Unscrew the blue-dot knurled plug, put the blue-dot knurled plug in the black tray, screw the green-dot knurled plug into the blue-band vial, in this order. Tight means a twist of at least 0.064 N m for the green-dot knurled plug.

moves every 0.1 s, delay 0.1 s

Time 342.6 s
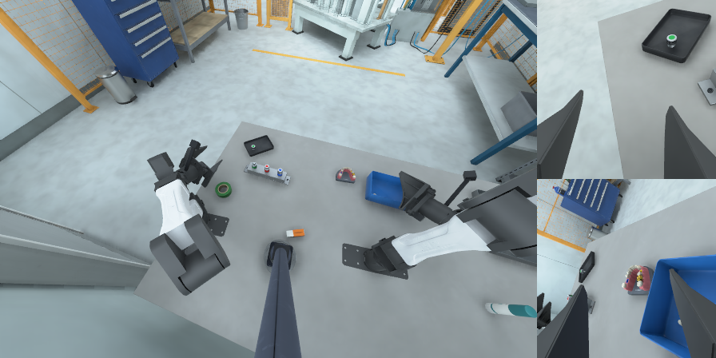C557 R616625328455531584574565515075 L447630360537544582569546444075

hold
L504498500501505505500
L510495499502513514500
L517491498504522524500
L523490497506531531497
L528491495509538535500
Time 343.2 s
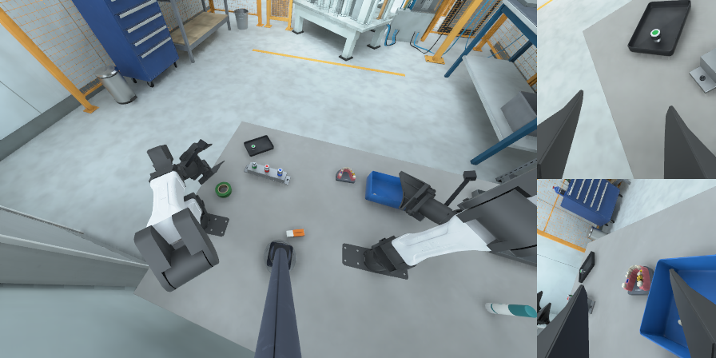C557 R616625328455531584574565515075 L452629360543550575544562435072

L530492494510542536500
L531493493512545536500
L530494493513546534497
L529496493513547532500
L528496493514549530500
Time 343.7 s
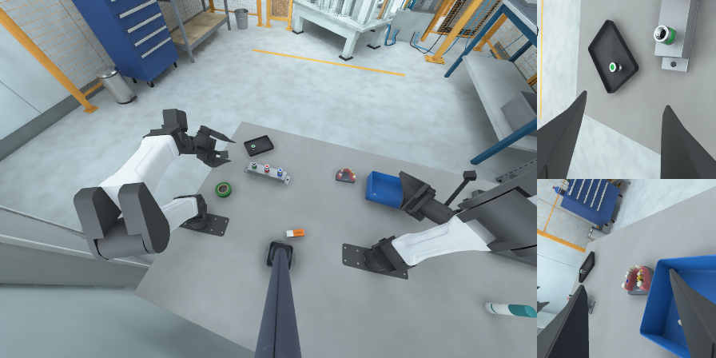C557 R616625328455531584574565515075 L467625358555567550453574452069

L527497493515549528500
L528499492516551527497
L528500492516553525500
L527501492516553524500
L526501492516554522500
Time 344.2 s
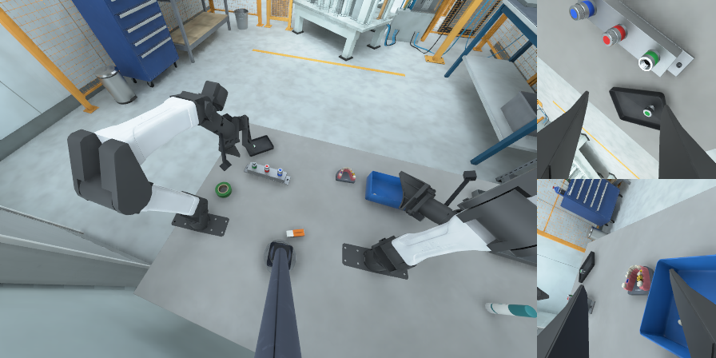C557 R616625328455531584574565515075 L482624355553581524417545532066

L524501492515555521497
L524501493515556520500
L524502493515556518500
L523502494514557516500
L521503495513556515497
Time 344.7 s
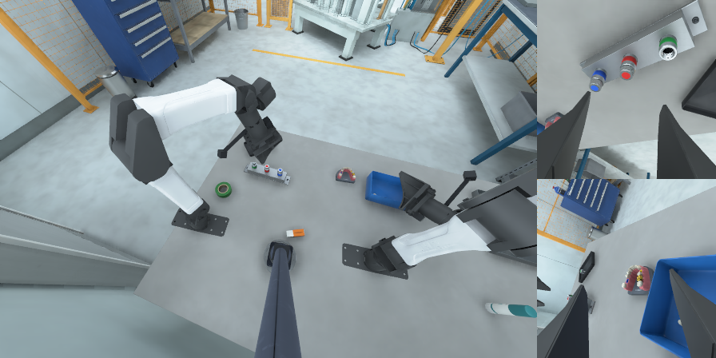C557 R616625328455531584574565515075 L495625352539592505473506596063

L522504496512557514500
L522505496511557513500
L524506497511558513500
L523508497510557512500
L519513497508556512500
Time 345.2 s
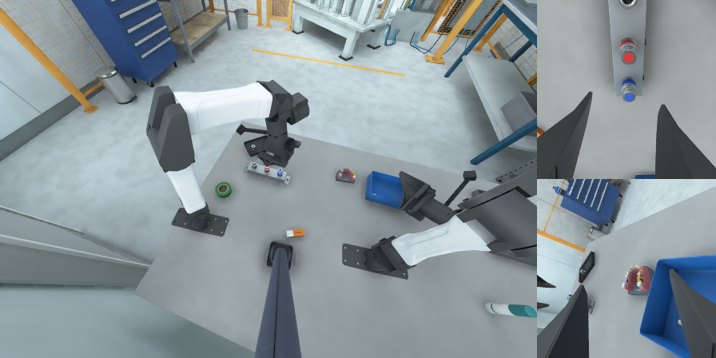C557 R616625328455531584574565515075 L507628351518598496566491575060

L513519496506553512497
L510520497505547510497
L507519499505538508500
L504515500503525506500
hold
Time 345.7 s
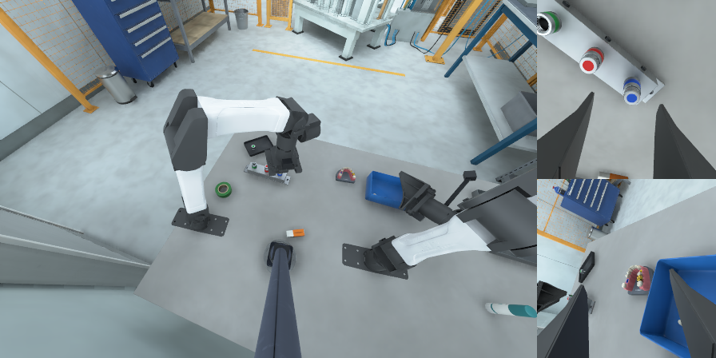C557 R616625328455531584574565515075 L513634350501600500600499505057

hold
hold
L502505495500502499495
L504506490499503497489
L505508490499504495500
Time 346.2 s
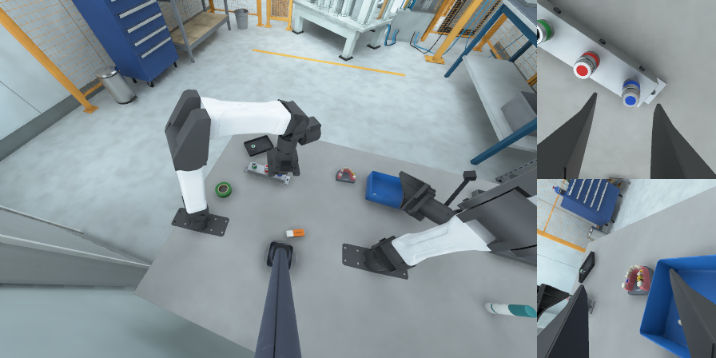C557 R616625328455531584574565515075 L514636349501600499600499499046

L505507494500505494493
L504506497501504494500
L503506499500502496494
L502508499
L502509498499501499500
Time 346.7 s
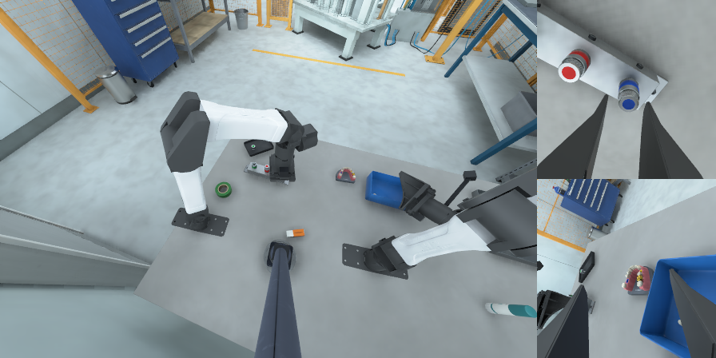C557 R616625328455531584574565515075 L514641347505600499600495496033

L500507498499501500500
L501505499
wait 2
L501502499
L502500499500500500480
L502499499
hold
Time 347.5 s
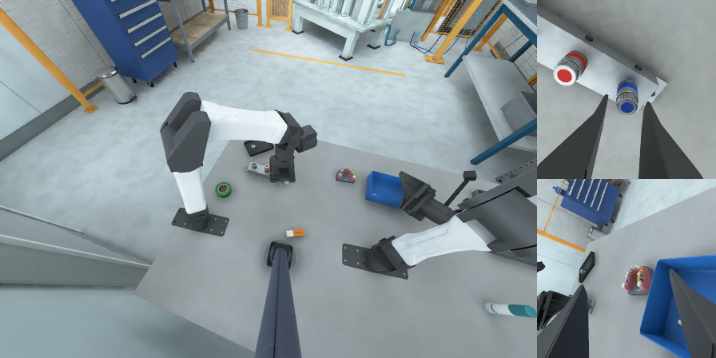C557 R616625328455531584574565515075 L515642347505600499600495495027

hold
L502499500500499500500
L502500500499491500495
L502500500499480500500
L501500501498463500500
L502500501497448501500
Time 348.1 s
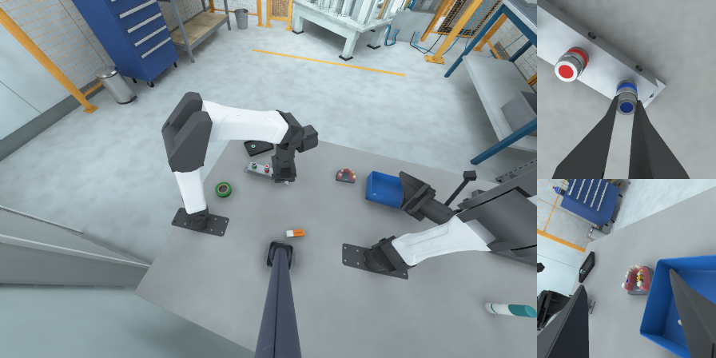C557 R616625328455531584574565515075 L515642347506600499600494507017

L502499501496441501500
L502499501497440501500
L503499500497441501500
L504498500497440500500
L504498500497441499500
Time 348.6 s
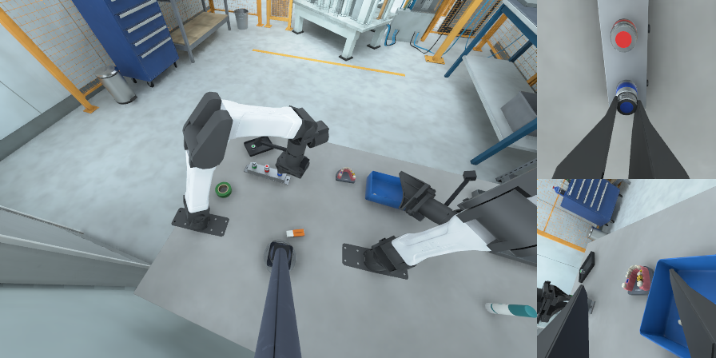C557 R616625328455531584574565515075 L514642348505600499550498586017

L505498500497440499500
L505497500496439499500
L505497500497441499500
L505496500497440498500
L505496501497439498500
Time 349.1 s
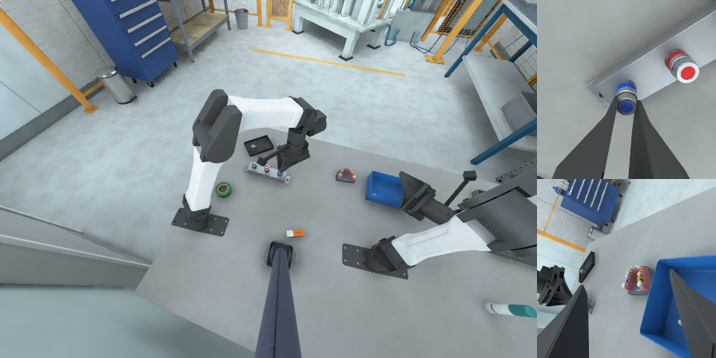C557 R616625328455531584574565515075 L514642348504600500453502588017

L505496500497440498500
L505496500498440497500
L505496500498440497500
L505496500498438497500
L505496501498439497500
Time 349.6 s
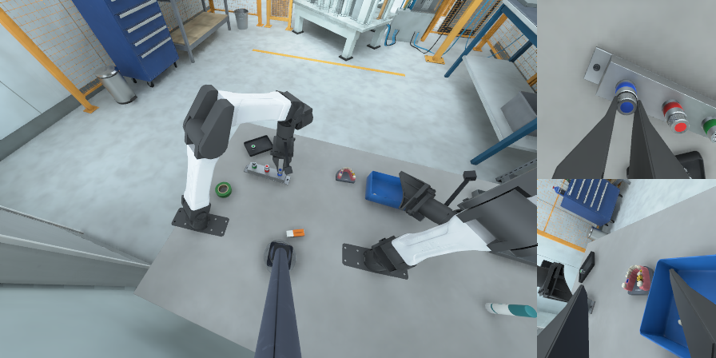C557 R616625328455531584574565515075 L513642348503600499400503503017

L505496501499439497500
L505497501499439497500
L504497502498442497500
L504497503499462497500
L503498503
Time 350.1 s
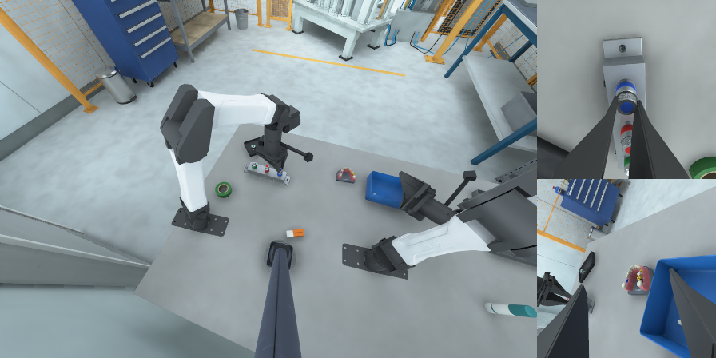C557 R616625328455531584574565515075 L514641348504600498446501416017

L503498503502496497500
hold
hold
L503498502503501498512
L502497502503507497500
